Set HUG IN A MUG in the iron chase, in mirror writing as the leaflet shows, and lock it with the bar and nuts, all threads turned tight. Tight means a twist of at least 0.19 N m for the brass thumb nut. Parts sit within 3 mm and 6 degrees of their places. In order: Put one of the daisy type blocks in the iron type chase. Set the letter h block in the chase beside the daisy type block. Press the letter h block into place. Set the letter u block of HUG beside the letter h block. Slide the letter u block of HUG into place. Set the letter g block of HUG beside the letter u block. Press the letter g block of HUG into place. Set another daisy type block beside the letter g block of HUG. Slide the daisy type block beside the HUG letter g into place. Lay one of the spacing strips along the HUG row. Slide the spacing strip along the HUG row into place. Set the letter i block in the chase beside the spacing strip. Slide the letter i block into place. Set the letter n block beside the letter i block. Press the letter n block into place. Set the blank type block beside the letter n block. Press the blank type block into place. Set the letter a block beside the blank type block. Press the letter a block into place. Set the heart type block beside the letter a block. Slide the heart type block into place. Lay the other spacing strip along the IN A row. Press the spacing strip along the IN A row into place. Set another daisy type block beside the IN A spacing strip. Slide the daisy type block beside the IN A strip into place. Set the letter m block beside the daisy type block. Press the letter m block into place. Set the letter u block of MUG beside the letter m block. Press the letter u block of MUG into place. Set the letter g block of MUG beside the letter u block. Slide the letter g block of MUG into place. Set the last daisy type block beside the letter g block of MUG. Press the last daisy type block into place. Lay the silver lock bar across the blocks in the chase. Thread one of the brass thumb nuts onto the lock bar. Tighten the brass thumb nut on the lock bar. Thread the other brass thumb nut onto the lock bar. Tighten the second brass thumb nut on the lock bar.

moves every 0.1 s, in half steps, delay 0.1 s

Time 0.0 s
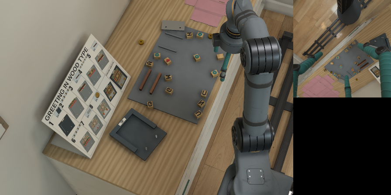C562 R558827453500600500459500409128e561730399

hold
B500497500
B500490500
B500481500
B500471500
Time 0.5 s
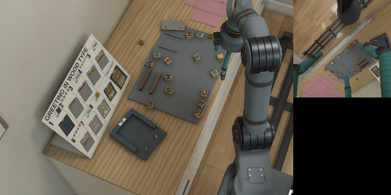C562 R558826455501600500459501409128e562730401

B500462500
B500455500
B500448500
B500442500
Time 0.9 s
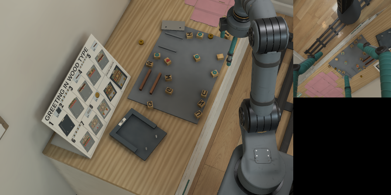C562 R566827472500600500459500409128e569730415

B500438500
B500435500
B500433500
B500433500
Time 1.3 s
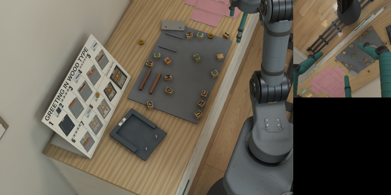C562 R577827498500600500459500409128e580730440

B500434500
B500436500
B500440500
B500445499
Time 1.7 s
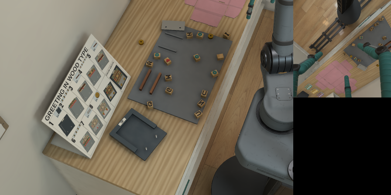C562 R589827525500600500459500409128e592730467

B500451499
B500458500
B500466500
B500474500
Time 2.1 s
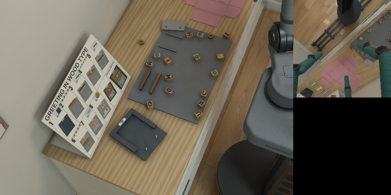C562 R598827544500600500459500409128e601730487

B500484500
B500493500
hold
hold
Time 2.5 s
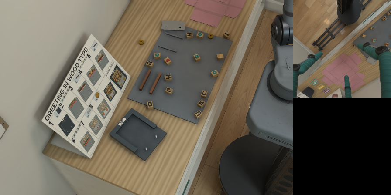C562 R601827549500600500459500409128e604730495

hold
hold
R489504504500504500460
R473506504500508500460
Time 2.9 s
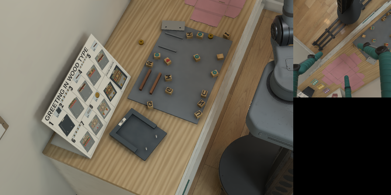C562 R600827549500600500458500409128e604730494

R447512507500516500460
R426520509500524500460
R406524508500530500460
R393526504500532500460
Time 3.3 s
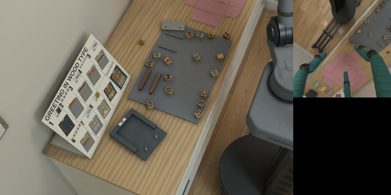C562 R587830551500600500445500416100e598732497

R389528498502534501460
R387528492502534501460
R386526487502534501466
R386526482502534501500
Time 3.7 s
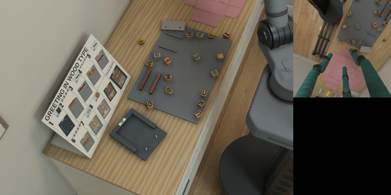C562 R562836550501600500426500433064e582735501

R387528476499536502500
R387528470499536502500
R388528464502534501500
R388526456502534501500
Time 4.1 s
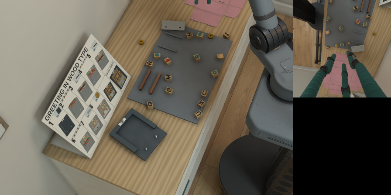C562 R537843544501600499410500456044e566740501

R388526450502534501500
R390528447501534503500
R391528440501536503500
R397526434502534501500
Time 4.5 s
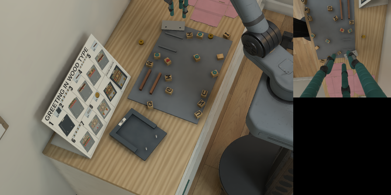C562 R512849533501600500402500481044e548745496

R407524435502530501500
R423520443499526502500
R447514458499520502500
R470508476501512503500
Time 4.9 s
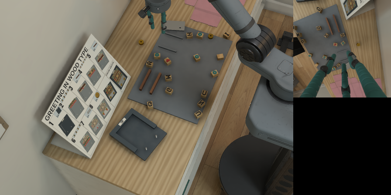C562 R493854520501600500400501503044e534750489

R488502489
R497500496
hold
hold
R500504500
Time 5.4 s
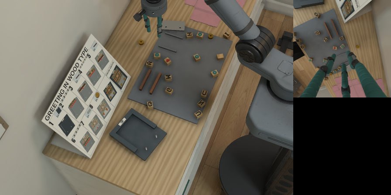C562 R491855518500600500400500506044e531751486

R500512500e502514505
R502524501e503528504
R501536503e502540501
R498546499e499546502
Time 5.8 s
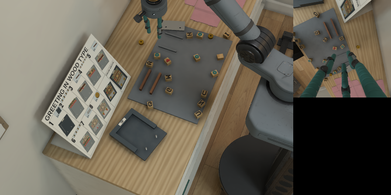C562 R491858518500600500400500506044e531754487

R498556499e496550503
R500554500e496548503
R502544501e499544502
R502542501e500542500
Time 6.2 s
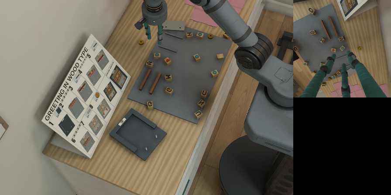C562 R490869518500600500400500506044e531764487

R500542500e500542500
R499542497e500542500
R500542500e500542500
R502542501e500542500
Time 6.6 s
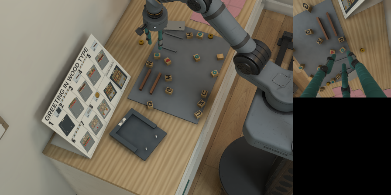C562 R490878518500600500400500506044e531774487

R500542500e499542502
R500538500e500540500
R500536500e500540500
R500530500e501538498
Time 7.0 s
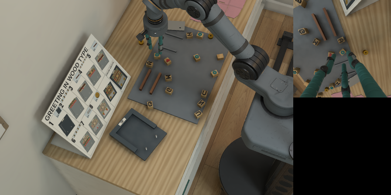C562 R491888518500600500400500506044e531783487

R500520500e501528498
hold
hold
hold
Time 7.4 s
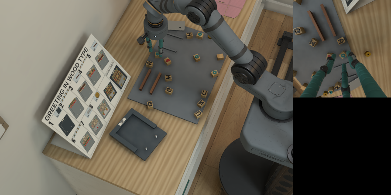C562 R491892518500600500400500506044e532789487

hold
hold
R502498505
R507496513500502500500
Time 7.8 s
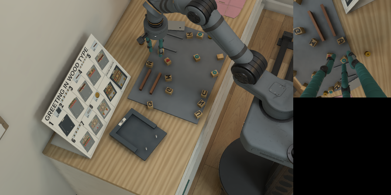C562 R491892518500600500400500506044e531788487

R513500522
R518506527
R515508523
R508506515
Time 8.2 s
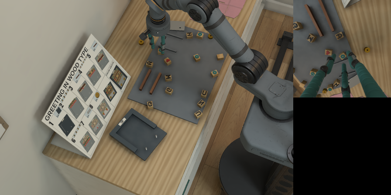C562 R494892523500600500400500507044e533789490

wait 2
R500500500
hold
R500502500
R502512501
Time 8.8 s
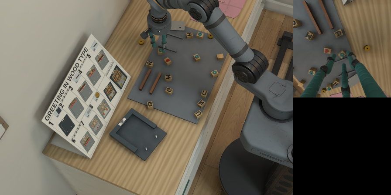C562 R494893524500600500400500507044e534790491

R502526501
R501534503
R499536502500500500492
R500528500
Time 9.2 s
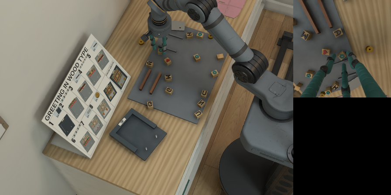C562 R495899524500600500400500507044e532792492

R500518500
hold
R500502500500500500500
hold
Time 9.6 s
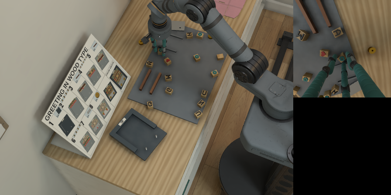C562 R495902524500600500400500507036e531794493

R500500500500500500485
hold
hold
hold
hold
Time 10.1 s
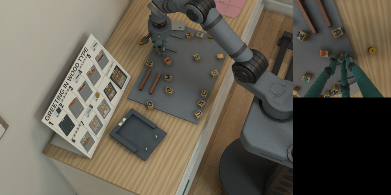C562 R495902524500600500400500507027e531794493

hold
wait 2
R498478499
R499454497
R497436492500502500500
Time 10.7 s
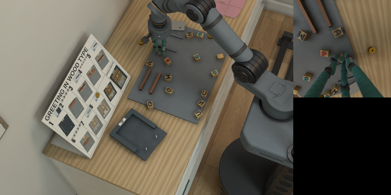C562 R494900524500600500400500507027e532793493

R494434481500504500500
R485452459498508499500
R477474435499512497500
R467490411499518497500
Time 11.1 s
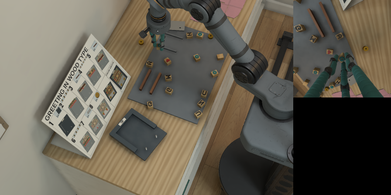C562 R493887520499600500401499511027e534786487

R461496395500522500500
R460500388500522500500
R459500387498522499500
R459500387498522499500
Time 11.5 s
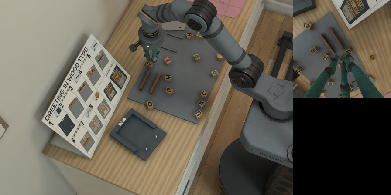C562 R485886498500600500403500526027e529782473

R460500388498522499500
R460502388500522500500
R459508387500522500500
R459516387500522500500
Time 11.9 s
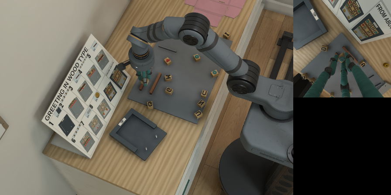C562 R475886473500600500409500542027e523781458

R460520390500522500500
R463522400499520502500
R469522415499518502500
R478516442499512502500
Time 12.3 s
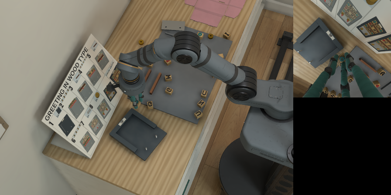C562 R466890449500600500417500556027e516785443

R486510466499508502500
R494504486
R500500496
hold
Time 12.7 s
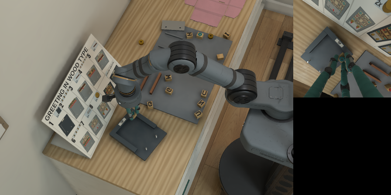C562 R463893440500600500422500562027e513787437

hold
R498510499501502498500
R498522499
R500530500500502500500
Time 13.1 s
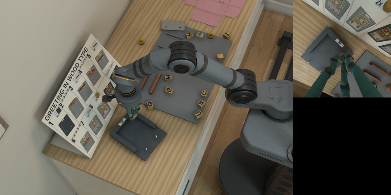C562 R463893440500600500422500563027e512788437

R500530500
R501522503
R500514504
R500508504
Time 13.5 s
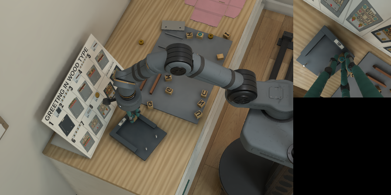C562 R463899440500600500423500563027e510790437

hold
R499500502
R499500502
hold
hold
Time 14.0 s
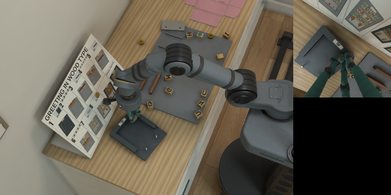C562 R463901441500600500423500563027e510791437

R500500500500500500510
R500500500500500500506
hold
R500500500
hold
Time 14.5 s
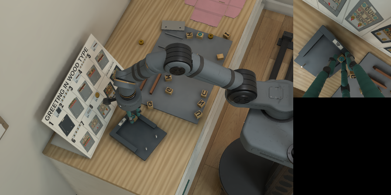C562 R463901441500600500423500563033e510791438

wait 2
R500478500
R502456501
R506440510500498500500
R513440522500496500511
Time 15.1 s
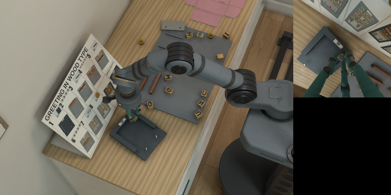C562 R463896441500600500422500563033e512789437

R527456545500492500500
R542478568501486498500
R554492588499482497500
R561498601498480499500
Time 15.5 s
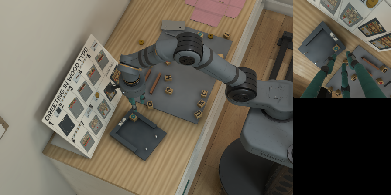C562 R469886450500600500418499558044e519782443

R565500607500478500500
R566500608501478498500
R567500606501480498500
R565500607500480500500e544492572
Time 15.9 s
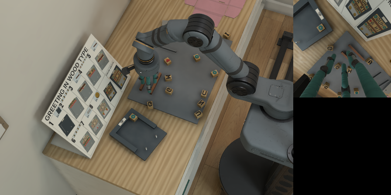C562 R483886473500600500410500544044e528777457

R565500607500478500500
R566500608501478498500
R566500605501478498500
R566500605500478500500
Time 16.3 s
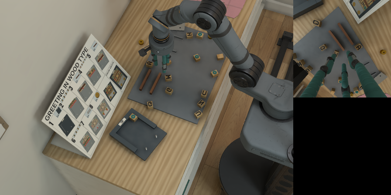C562 R498886497500600500404500528044e538776473

R566504608500480500500
R566508608500480500500
R565516607500478500500
R564522604503478499500
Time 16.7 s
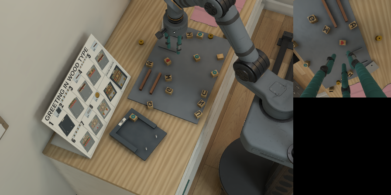C562 R513887520500600499401500512044e547778488

R559524595503480499500
R550522582502484501500
R534516557502490501500
R519510534502494501500
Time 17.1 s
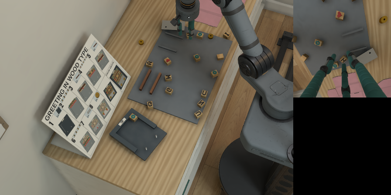C562 R526892541500600499400500497044e553784502

R509504513
hold
R500500500
hold
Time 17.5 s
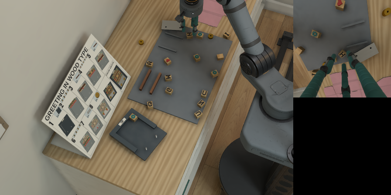C562 R529893545500600500400500494044e555785505

hold
R500500500500498500500
R498506499
R498518499
R499528497
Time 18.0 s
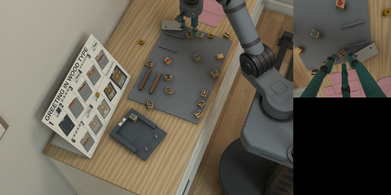C562 R529894545500600500400500494044e555785505

R499536497
R500532500500500500492
R500522500
R499510502
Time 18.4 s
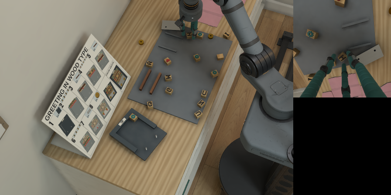C562 R529901545500600499400500494042e553789507

hold
R500500500
R500500500500500500485
hold
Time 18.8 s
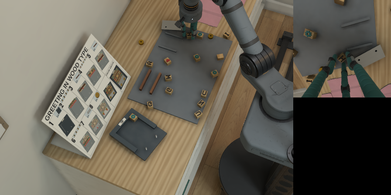C562 R528902545500600500400500494036e553789508

hold
hold
hold
hold
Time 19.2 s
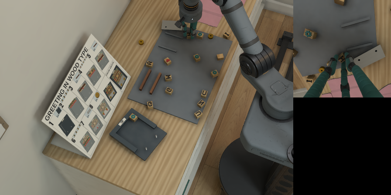C562 R528902545500600500400500494027e553789508

R500478500
R499454497
R496438491
R489434481500502500500
